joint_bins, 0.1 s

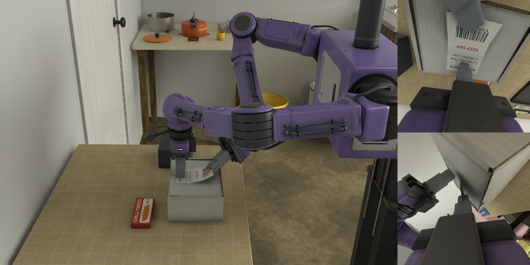R joints 101 27 36 127 -44 63 41, 440 3 112, 67 64 -38, -48 -2 -87, 0. L joints 89 14 76 76 66 90 38, 535 15 98, 0 0 -100, -4 100 0, 0. Torso joints 769. Base. Camera 452 1152 816, 2 -89 -46, -100 -2 0

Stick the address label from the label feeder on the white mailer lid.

128 128 128 128 128 128 128 41 128 128 128 128 128 128 128 0 128 128 128 128
